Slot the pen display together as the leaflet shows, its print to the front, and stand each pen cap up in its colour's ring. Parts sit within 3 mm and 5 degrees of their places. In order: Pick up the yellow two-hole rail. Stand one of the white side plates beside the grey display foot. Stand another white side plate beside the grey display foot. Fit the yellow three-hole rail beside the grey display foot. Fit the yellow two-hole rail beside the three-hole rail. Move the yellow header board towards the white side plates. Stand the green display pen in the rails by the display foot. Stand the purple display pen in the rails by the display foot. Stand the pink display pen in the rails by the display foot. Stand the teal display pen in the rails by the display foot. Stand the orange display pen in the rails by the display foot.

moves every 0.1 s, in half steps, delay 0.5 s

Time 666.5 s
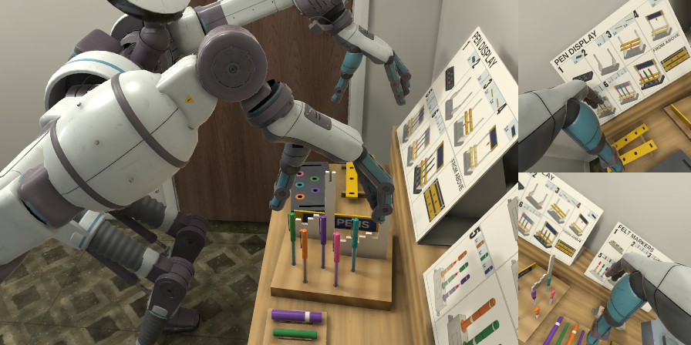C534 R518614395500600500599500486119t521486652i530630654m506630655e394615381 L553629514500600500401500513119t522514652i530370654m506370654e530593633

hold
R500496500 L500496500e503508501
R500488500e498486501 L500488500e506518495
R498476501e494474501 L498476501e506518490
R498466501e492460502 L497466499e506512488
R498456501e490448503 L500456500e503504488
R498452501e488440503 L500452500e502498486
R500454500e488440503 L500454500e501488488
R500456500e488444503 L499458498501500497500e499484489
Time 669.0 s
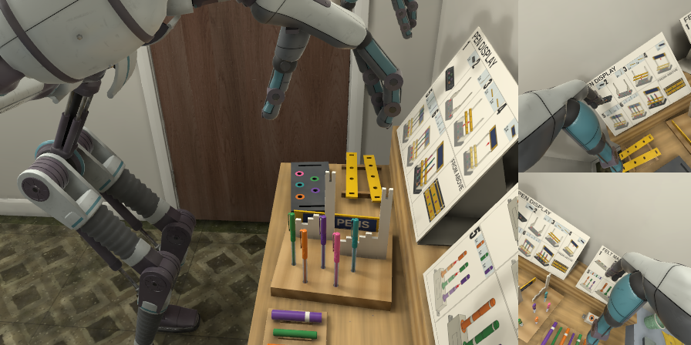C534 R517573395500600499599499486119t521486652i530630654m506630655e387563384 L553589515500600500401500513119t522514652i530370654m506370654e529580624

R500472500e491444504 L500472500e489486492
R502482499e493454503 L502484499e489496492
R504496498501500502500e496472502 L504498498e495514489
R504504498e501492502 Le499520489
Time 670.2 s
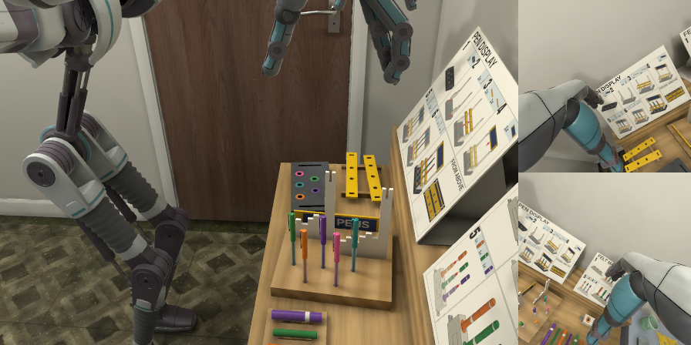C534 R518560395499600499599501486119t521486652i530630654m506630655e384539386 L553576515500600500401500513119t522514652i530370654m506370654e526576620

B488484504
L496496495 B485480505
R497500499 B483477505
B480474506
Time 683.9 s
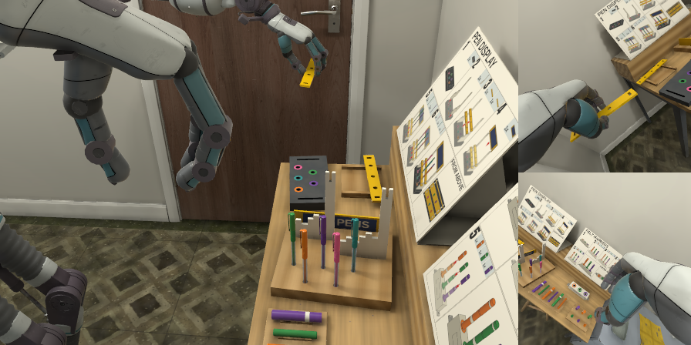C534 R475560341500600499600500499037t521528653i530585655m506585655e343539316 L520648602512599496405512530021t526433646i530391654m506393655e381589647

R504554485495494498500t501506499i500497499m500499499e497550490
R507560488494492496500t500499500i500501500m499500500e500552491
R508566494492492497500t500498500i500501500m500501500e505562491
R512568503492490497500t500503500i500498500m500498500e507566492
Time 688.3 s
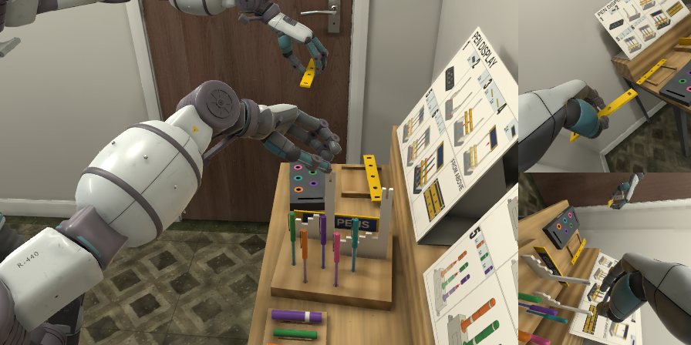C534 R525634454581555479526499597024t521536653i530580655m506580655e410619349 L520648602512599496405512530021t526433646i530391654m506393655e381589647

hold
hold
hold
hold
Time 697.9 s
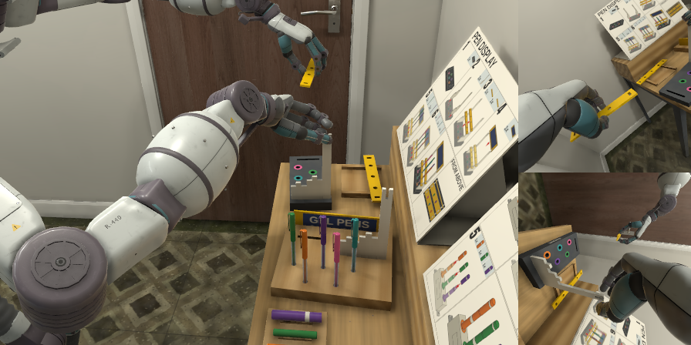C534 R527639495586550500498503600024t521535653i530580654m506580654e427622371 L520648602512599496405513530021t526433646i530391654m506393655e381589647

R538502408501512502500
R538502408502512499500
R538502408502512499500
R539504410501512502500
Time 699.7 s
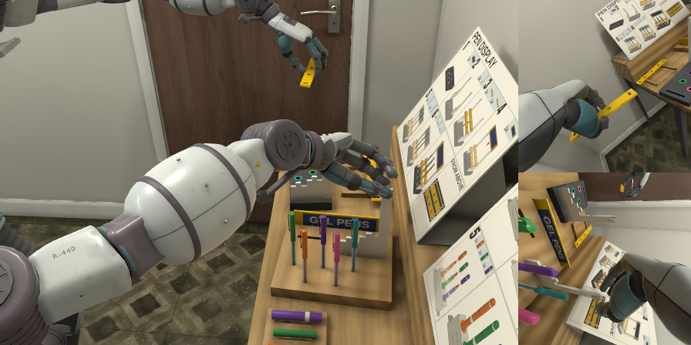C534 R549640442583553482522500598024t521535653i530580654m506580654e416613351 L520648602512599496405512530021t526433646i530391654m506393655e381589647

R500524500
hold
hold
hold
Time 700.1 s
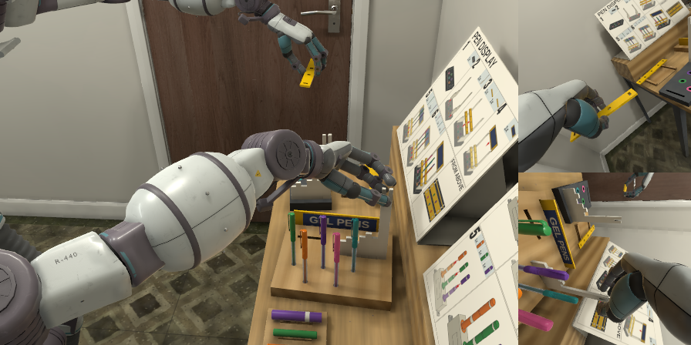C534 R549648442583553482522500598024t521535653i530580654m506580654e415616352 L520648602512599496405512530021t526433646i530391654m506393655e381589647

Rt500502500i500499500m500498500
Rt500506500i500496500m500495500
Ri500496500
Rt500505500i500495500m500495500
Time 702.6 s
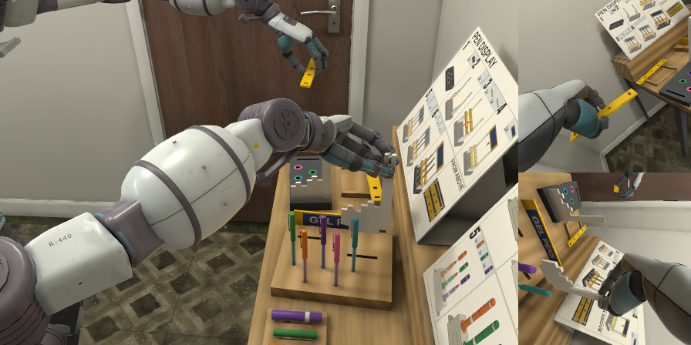C534 R549625443583552481522500598001t522547653i529568655m505568654e418604350 L520648602512599496405512530021t526433646i530391654m506393655e381589647

R481472595500496500500
R480488601500496500500
R479498603500494500500
R479498603500494500500
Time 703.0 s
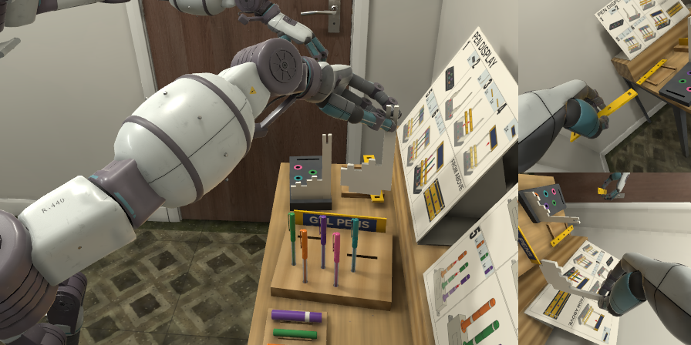C534 R548603447583552482520500598001t522547653i529568655m505568654e424596353 L520648602512599496405512530021t526433646i530391654m506393655e381589647

R479500603500494500500
R477500604500494500500
R479500603500494500500e536500565
R479498603500494500500e534498566
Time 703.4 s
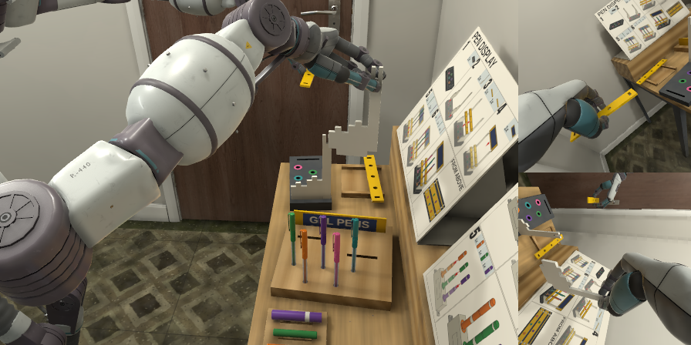C534 R543597471584552486516500599001t522547653i529568655m505568654e432596363 L520648602512599496405512530021t526433646i530391654m506393655e381589647

R479498603500494500500e534502570
R479502603500494500500e531504574
R479498603t500514496m501495498e529502575
R478498602502494499500e526500576
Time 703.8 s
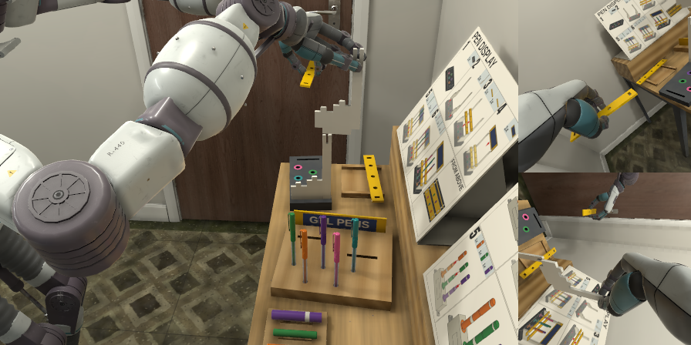C534 R538597491584553489513500599001t522547653i529568655m505568654e441598378 L520648602512599496405512530021t526433646i530391654m506393655e381589647

R478516597500494500500e519510573
R482526588500494500500e514516566
R486548569e506528550
R489564547
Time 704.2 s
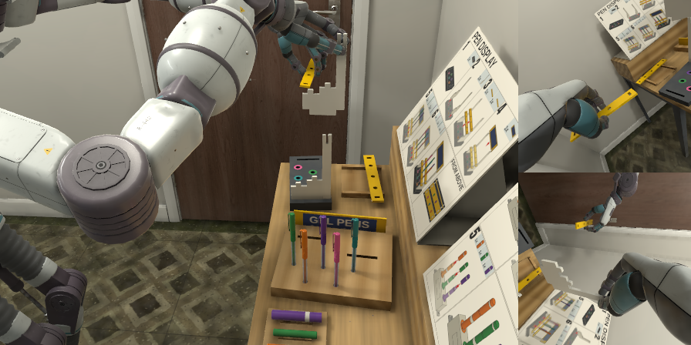C534 R534597514585553492509501600001t522547653i529568655m506568654e447597394 L520648602512599496405512530021t526433646i530391654m506393655e381589647

R495570527501498497500
R497570512
R498572501
R499572498
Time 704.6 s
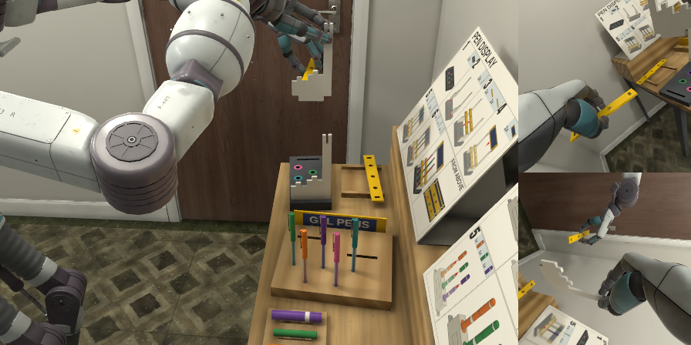C534 R529601535585553495505500600001t521547653i529569655m506568655e451601408 L520648602512599496405512530021t526433646i530391654m506393655e381589647

R502572499
R500570500
R500570500e486532498
R500568500
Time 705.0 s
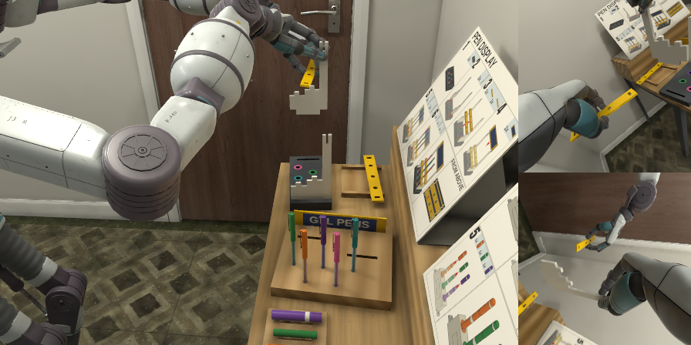C534 R528617540585552496505500600001t521547653i529569655m506568655e448611411 L520648602512599496405512530021t526433646i530391654m506393655e381589647

R500560500
R500548500
R500522500
hold
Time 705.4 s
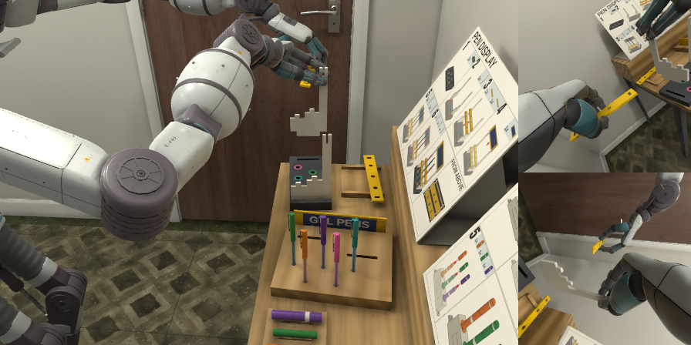C534 R528633540585552496504500600001t521547653i529569655m506568655e444620410 L520648602512599496405512530021t526433646i530391654m506393655e381589647

R500500500
hold
hold
hold
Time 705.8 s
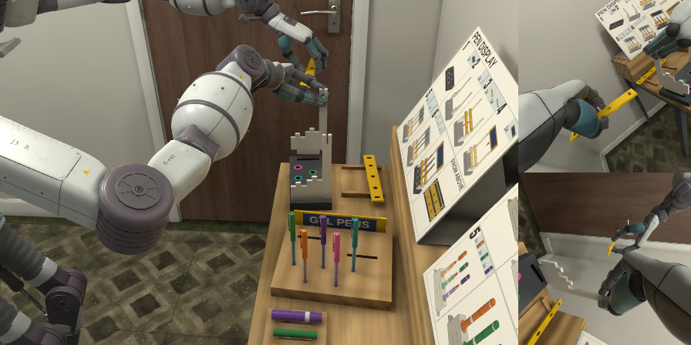C534 R528645540585552496504500600001t521547653i529569655m506568655e442625410 L520648602512599496405512530021t526433646i530391654m506393655e381589647

hold
R496504500498492501500
R496510500496486500500
R497510499
R500506500
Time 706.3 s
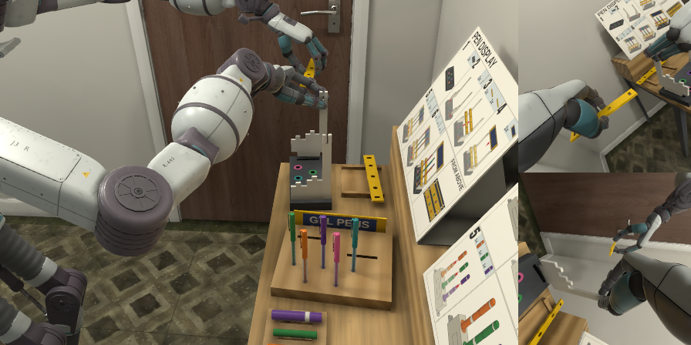C534 R528645540585552496504500600001t521547653i529569655m506568655e442625411 L520648602512599496405512530021t526433646i530391654m506393655e381589647

hold
hold
hold
hold
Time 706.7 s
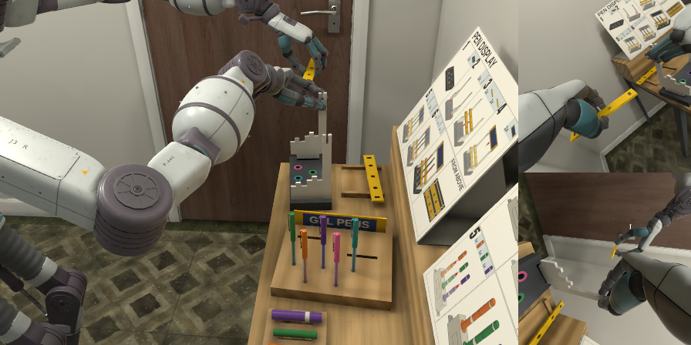C534 R528646540585552501498502600001t521547653i529569655m506568655e442623409 L520648602512599496405512530021t526433646i530391654m506393655e381589647

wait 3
R500504500500498500500
R499508498
R499506498
Rt502513495i500490496m500494497
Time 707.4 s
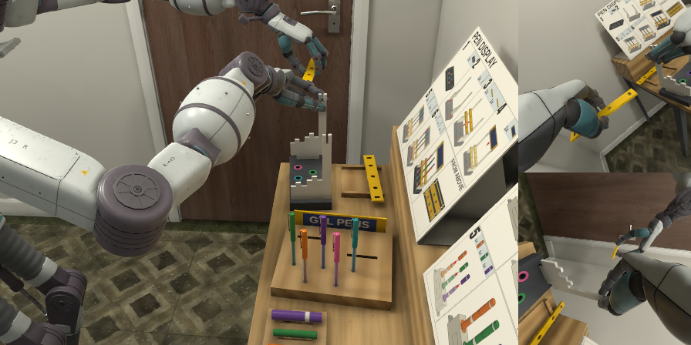C534 R528646540585552501498502600001t521547653i529569655m506568655e442623409 L520648602512599496405512530021t526433646i530391654m506393655e381589647

hold
hold
hold
hold
hold
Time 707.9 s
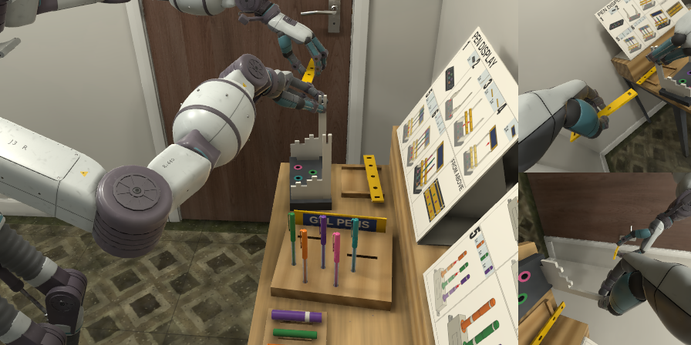C534 R528648540585552501497502600001t522547653i530568655m506568654e442623408 L520648602512599496405512530021t526433646i530391654m506393655e381589647

R501512502
R501522502498500501500
hold
R500504500
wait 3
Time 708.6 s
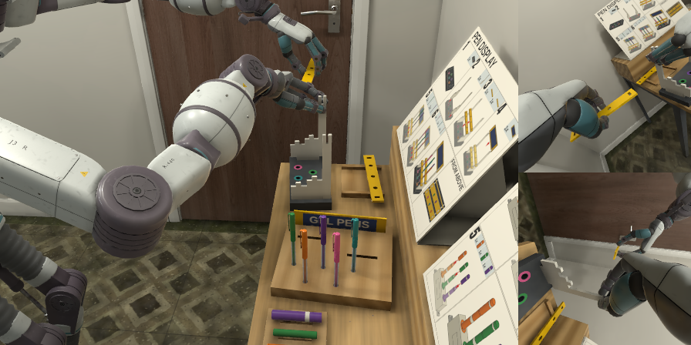C534 R528649540585552501497502600001t522546653i530568654m506567654e442624409 L520648602512599496405512530021t526433646i530391654m506393655e381589647

Rt500507498i500495498m500498499
R500500500t501500500i500499500m500499500
Rt500499500i500501500m500501500
hold
Rt500500499i500501500m500501500
Rt500499500i500501500m500502500
Rt500495500i500506500m500505500
Rt500492500i500509500m500509500
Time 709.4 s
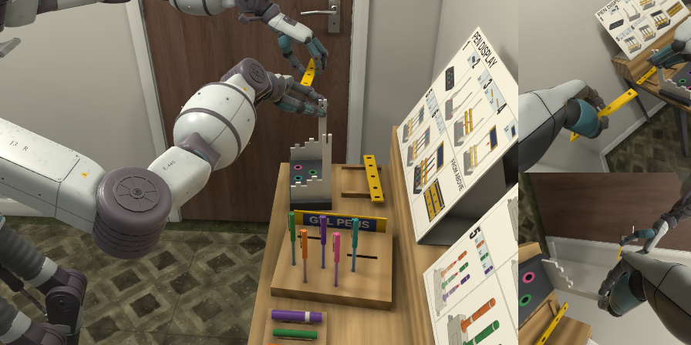C534 R528650540585552501497503600004t522544653i530569655m506568654e442624409 L520648602512599496405512530021t526433646i530391654m506393655e381589647

Rt500490500i500511500m500512500
R500496500t500489500i500511500m500512500
R500476500t500492500i500509500m500509500
R500454500501502502500
R500436500503504501500
R504430498506508504500m500501500
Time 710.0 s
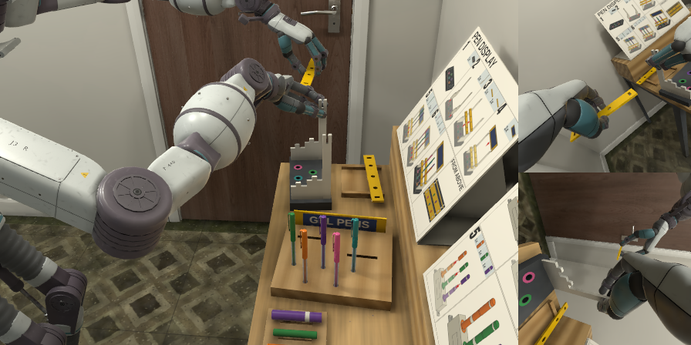C534 R528650540585552501497503600017t521538653i530577655m506576654e442624409 L520648602512599496405512530021t526433646i530391654m506393655e381589647

R513440489514520511500e507490510
R521454483523534516500e499512521
R526472481527540516500
R526486481527542516500
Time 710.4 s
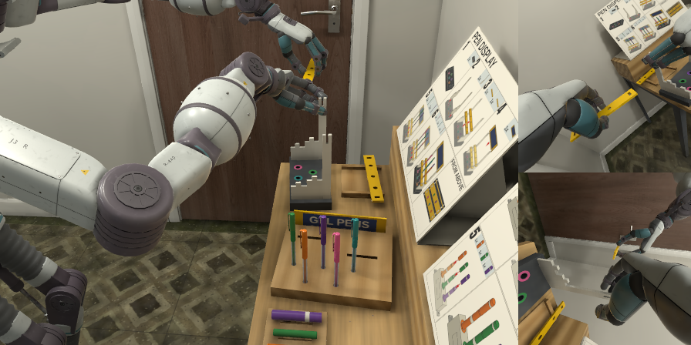C534 R528644540585553500498502600037t521529653i530587655m506586654e444621409 L520648602512599496405512530021t526433646i530391654m506393655e381589647

R525496479528542517500
R525498479528542517500
R527500478527542516500
R527502478527542516500
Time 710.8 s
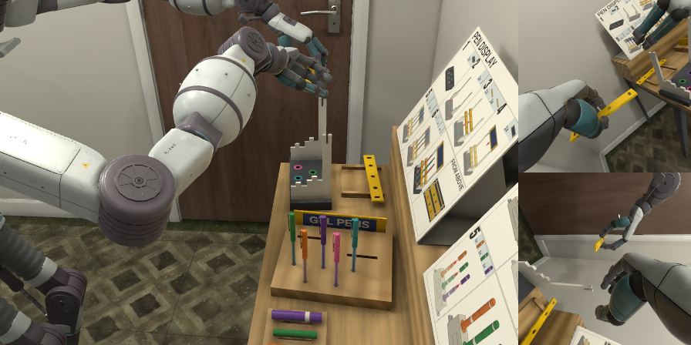C534 R531632537579561493517490598038t521529653i530587655m506587654e444622413 L520648602512599496405512530021t526433646i530391654m506393655e381589647

R527504478527542516500
R526504476526542517500e493514537
R526508476526540517500e495510536
R528510475527540516500e493510537
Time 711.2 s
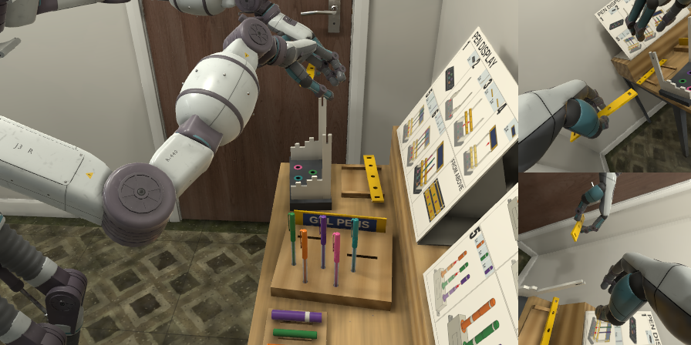C534 R537631532564575484552473581038t521529653i530587655m506587654e441630421 L520648602512599496405512530021t526433646i530391654m506393655e381589647

R526514476527540516500e494512538
R526516476526540517500e496510538
R525528474526540517500e493510537
R525534477525538515500e491510533
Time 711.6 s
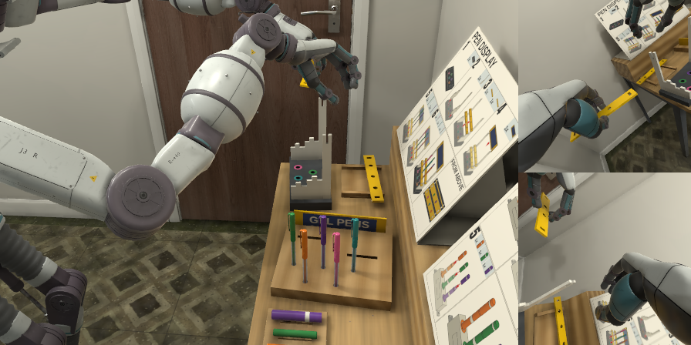C534 R541632527550585483575468558038t521529653i530587655m506587654e439633429 L520648602512599496405512530021t526433646i530391654m506393655e381589647

R523550478522534514500e494508520
R520568482519530513500e498504501
R515580486512520507500e494510492
R507586492e484522494
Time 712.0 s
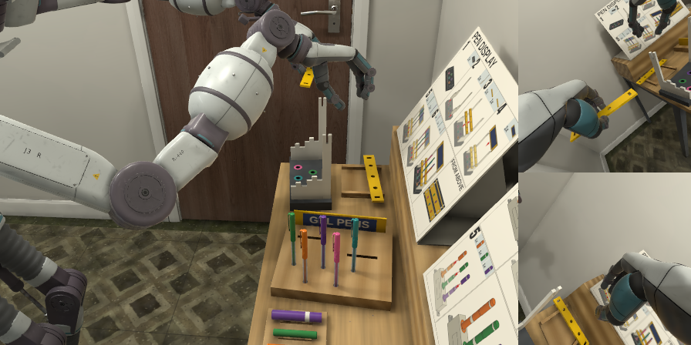C534 R546636522533594490592471527038t521529653i530587655m506587654e438636437 L520648602512599496405512530021t526433646i530391654m506393655e381589647

R501590497500502500500e479532497
R500588500e479530501
R498586501e479530501
R500582500e481526502
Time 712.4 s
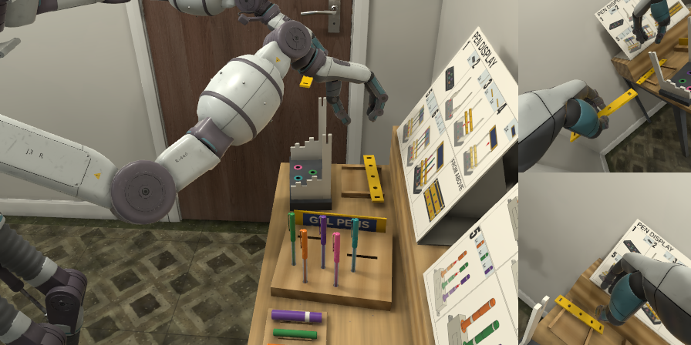C534 R550649518521598499598479499038t521529653i530587655m506587654e436637439 L520648602512599496405512530021t526433646i530391654m506393655e381589647

R500568500e486520502
R500548500
R500522500
hold
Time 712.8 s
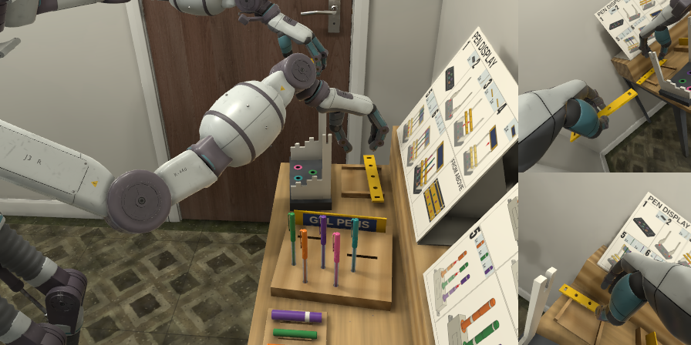C534 R551668518521598499598479497038t521529653i530587655m506587654e432643439 L520648602512599496405512530021t526433646i530391654m506393655e381589647

R500500500
hold
hold
hold
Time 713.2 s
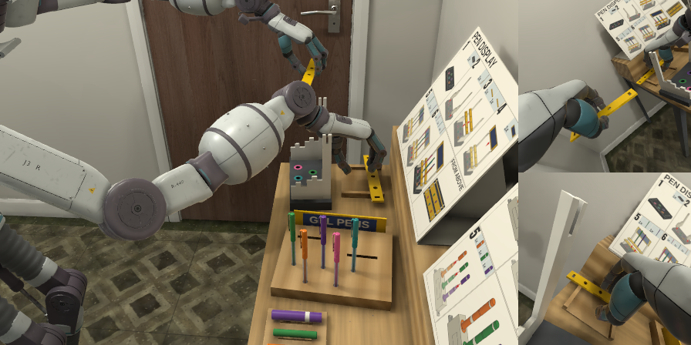C534 R551681518521598499598479498038t521529653i530587655m506587654e430647439 L520648602512599496405513530021t526433646i530391654m506393655e381589647

Rt499504501i500507500m500506500
Rt500509500i499508501m500507501
Rt501510499i500508501m500507501
Rt502511498i500508500m500507501
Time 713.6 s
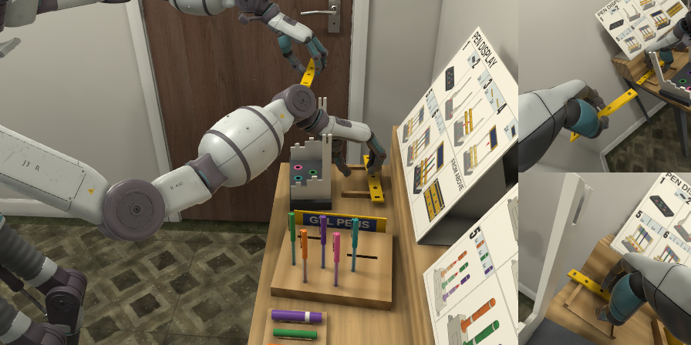C534 R551681518521598499598479498038t521529653i530587655m506587654e430647439 L520648602512599496405512530021t526433646i530391654m506393655e381589647

Rt502510498i500508500m500506500
Rt502509499i500508500m500506500
Rt501509499i500508500m500506500
Rt501509499i500508500m500506500
Rt502510498i500507499m500506500
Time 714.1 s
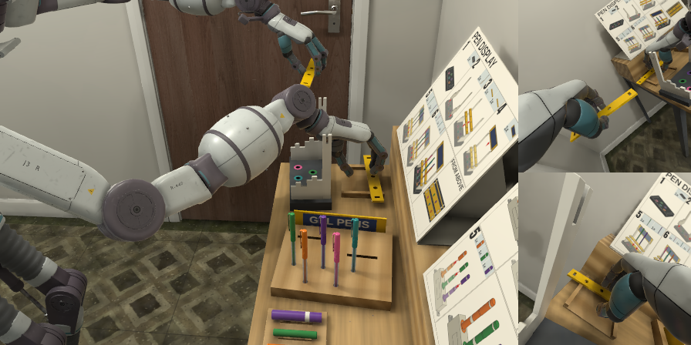C534 R551681518521598499598479498037t522538653i529596656m506595655e430647439 L520648602512599496405512530021t526433646i530391654m506393655e381589647

Rt502510497i500505499m500506499
Rt502508497m500506499
Rm500506500
R500502500m500504500
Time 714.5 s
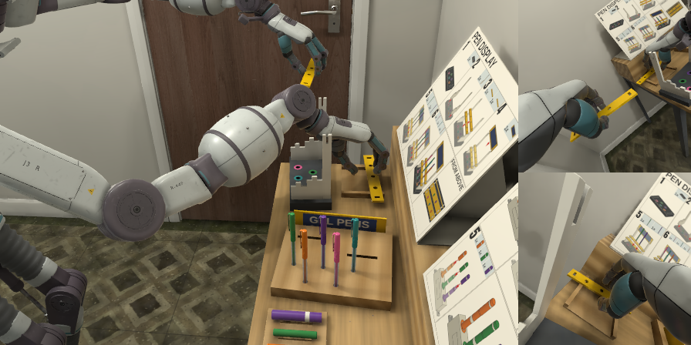C534 R551681518521598499598479498035t524551651i530608655m506604655e430647439 L520648602512599496405512530021t526433646i530391654m506393655e381589647

R505514502t500501500
R508528503t500501500
R505534502498502501500
R503532501e504494498
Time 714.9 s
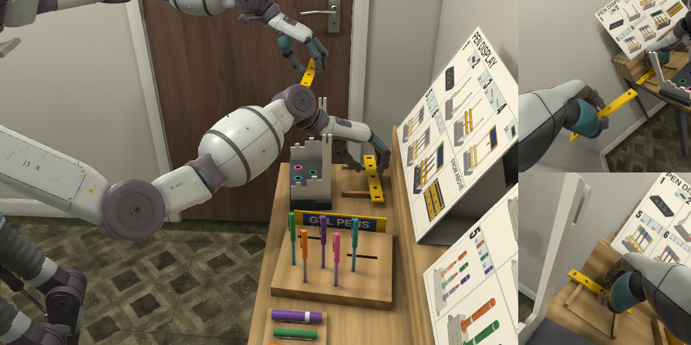C534 R551681518521598499598479498031t526561648i530613655m506611655e430647439 L520648602512599496405512530021t526433646i530391654m506393655e381589647

R501520502500500500500e507492492
hold
hold
Rt500501499
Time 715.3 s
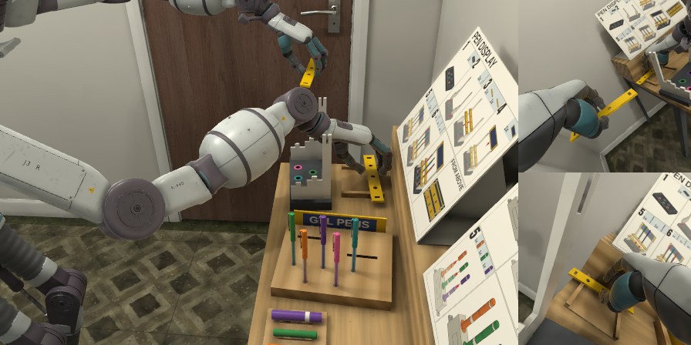C534 R552686518521598498598479497030t526562648i530613655m505613655e429647441 L520648602512599496405512530021t526433646i530391654m506393655e381589647

Rt500500499
Rt500499500
Rt502509496i500493500m500493500
hold
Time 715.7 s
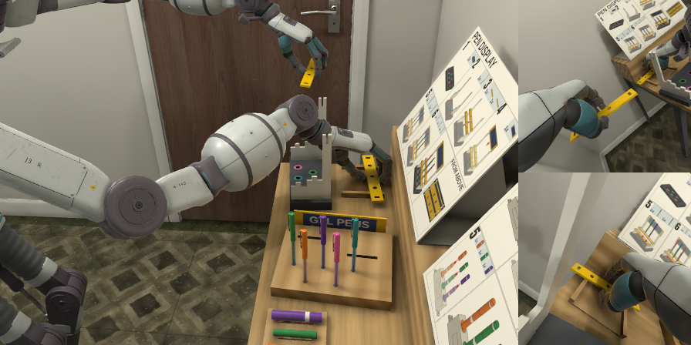C534 R552689518521598498598479497030t526562648i530613655m505613655e430646440 L520648602512599496405512530021t526433646i530391654m506393655e381589647

Rt502508496i500494500m500494500
Rt500508496i500492500m501493499
Rt499510495i501492500m501492499
Rt499511494m501492499
Rt498512494i501492500
hold
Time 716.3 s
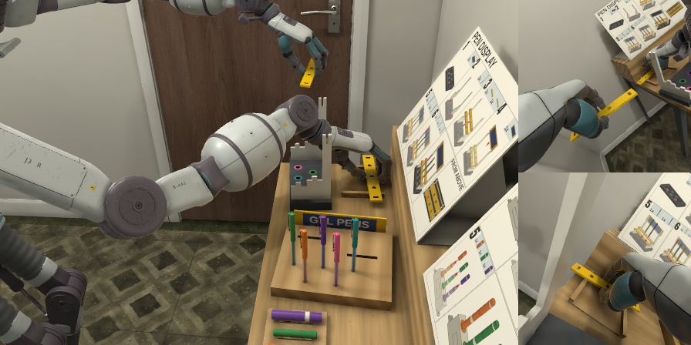C534 R552689518521598498598479497022t528567645i530610654m505609655e430646440 L520648602512599496405512530021t526433646i530391654m506393655e381589647

Rm500492499
hold
hold
R500478500
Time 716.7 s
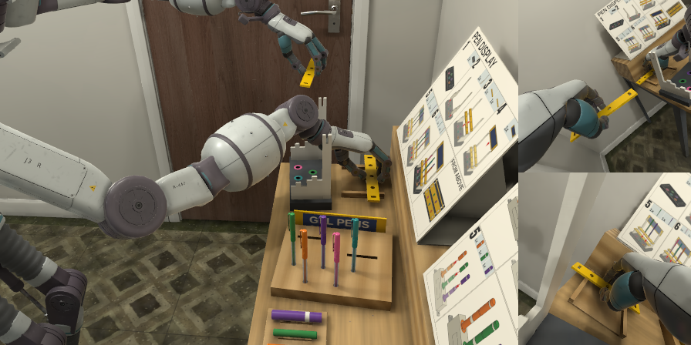C534 R552689518521598498598479497021t528567645i530610654m506608654e430646440 L520648602512599496405512530021t526433646i530391654m506393655e381589647

R497452499
R496424500
R494408501
R495396503e523468491
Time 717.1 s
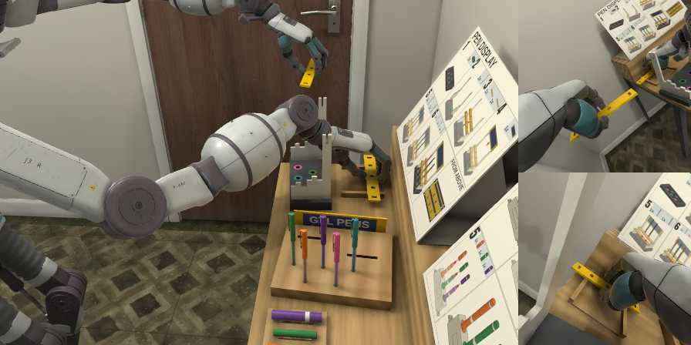C534 R552689518520598498598479497021t527567646i530610654m506608654e430646440 L520648602512599496405512530021t526433646i530391654m506393655e381589647

R495392503e525464492
R494392501e525464497
R490394503e524464499
R479394503
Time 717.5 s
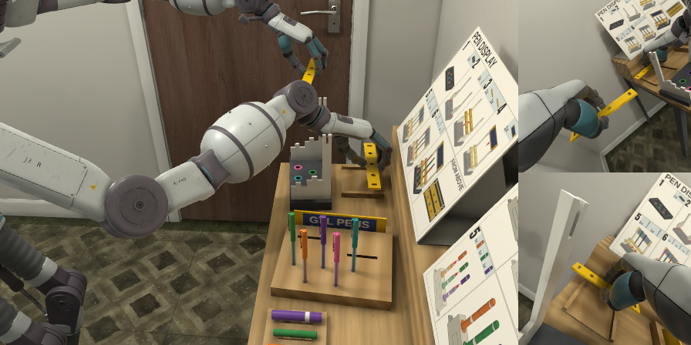C534 R551674518521598499598479497021t527567646i530610654m506608654e432643439 L520648602512599496405512530021t526433646i530391654m506393655e381589647

R461402503500498500500
R435428503500496500500
R411452500498496501500e491516476
R396478501499496503500e482528471
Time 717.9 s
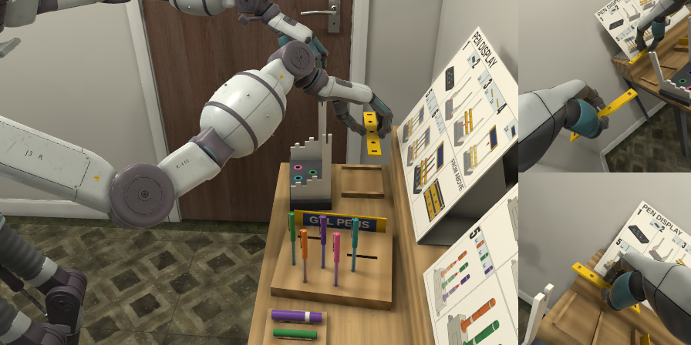C534 R549648518521598499598479497021t527567646i530610654m506608654e438636437 L520648602512599496405512530021t526433646i530391654m506393655e381589647

R393494503499494503500
R396512501499494503500
R403524502499496503500
R421546502499496503500
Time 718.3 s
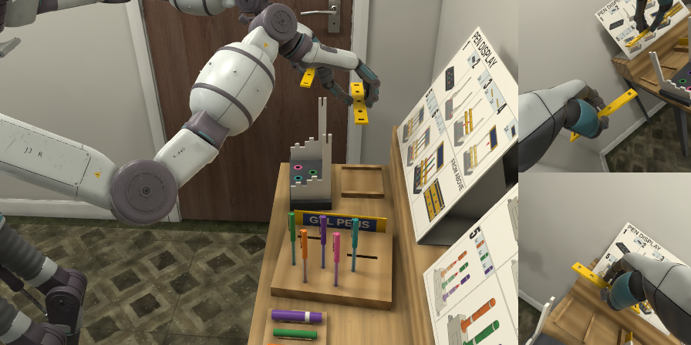C534 R536634519522598499598478499021t527567646i530610654m506608654e438636434 L520648602512599496405512530021t526433646i530391654m506393655e381589647

R442564504e465542477
R467574500e467536478
R485576501e468532484
R494576501e470530488
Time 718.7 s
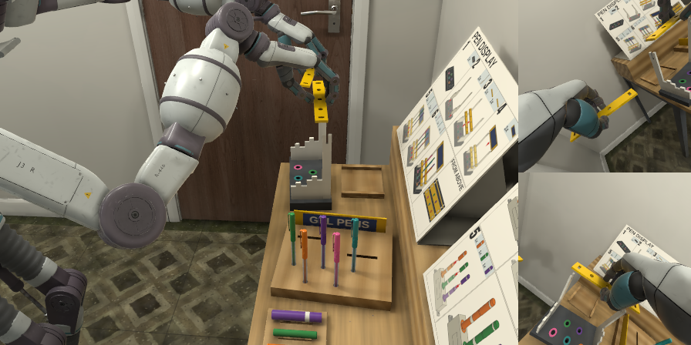C534 R514635519522598501598478502021t527567646i530610654m506608654e431645428 L520648602512599496405512530021t526433646i530391654m506393655e381589647

R496574502e472528489
R500572500e474524488
R500570500
R500560500
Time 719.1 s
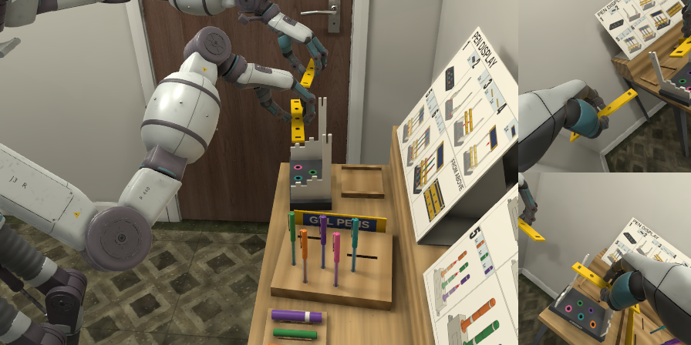C534 R506649519521598500598479504021t527567646i530610654m506608654e423654424 L520648602512599496405513530021t526433646i530391654m506393655e381589647

R500548500
R500526500
hold
hold
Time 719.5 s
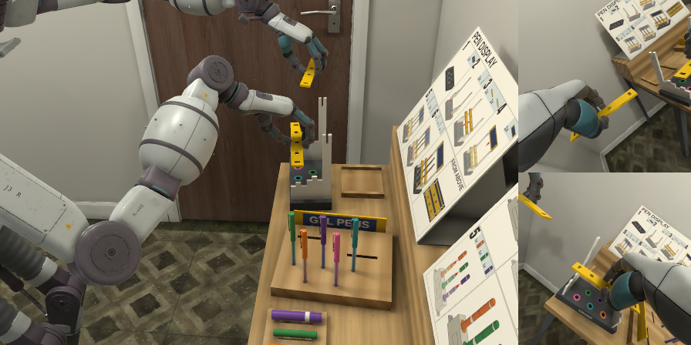C534 R505665519521598500598479504021t527567646i530610654m506608654e418659422 L520648602512599496405513530021t526433646i530391654m506393655e381589647

hold
hold
hold
hold
